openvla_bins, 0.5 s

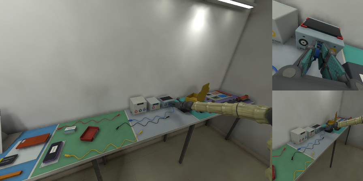R 413 156 1042, -34 8 94, 93 -15 34, 16. Camera 638, 0 -92 -40

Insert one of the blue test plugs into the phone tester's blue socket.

126 126 134 129 128 128 0
